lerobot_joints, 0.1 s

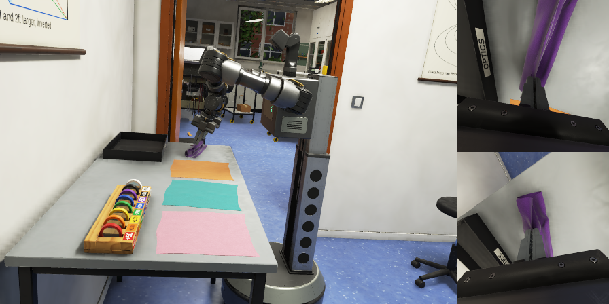R joints 113 3 -115 127 -71 -9 133, 441 -87 67, 32 -7 -95, -92 20 -32, 2. L joints 108 7 -111 120 -68 -12 98, 476 51 67, 32 -8 -94, -92 20 -33, 2. Torso joints 688. Base. Camera 510 1767 464, -11 -96 -25, -99 9 9
{"right_j1.pos": 113.2, "right_j2.pos": 2.9, "right_j3.pos": -115.0, "right_j4.pos": 127.2, "right_j5.pos": -70.5, "right_j6.pos": -8.7, "right_j7.pos": 133.4, "right_grip.pos": 2, "left_j1.pos": 108.4, "left_j2.pos": 7.4, "left_j3.pos": -110.6, "left_j4.pos": 119.9, "left_j5.pos": -67.9, "left_j6.pos": -12.1, "left_j7.pos": 98.4, "left_grip.pos": 2, "t1.pos": 688.4, "forward.pos": 0.0, "left.pos": 0.0, "turn_left.pos": 0.0}

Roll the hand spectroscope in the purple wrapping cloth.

{"right_j1.pos": 114.4, "right_j2.pos": -1.2, "right_j3.pos": -117.3, "right_j4.pos": 130.4, "right_j5.pos": -69.4, "right_j6.pos": -11.2, "right_j7.pos": 140.0, "right_grip.pos": 3, "left_j1.pos": 108.5, "left_j2.pos": 6.1, "left_j3.pos": -112.2, "left_j4.pos": 124.3, "left_j5.pos": -68.1, "left_j6.pos": -16.3, "left_j7.pos": 103.6, "left_grip.pos": 3, "t1.pos": 689.4, "forward.pos": 0.0, "left.pos": 0.0, "turn_left.pos": 0.0}
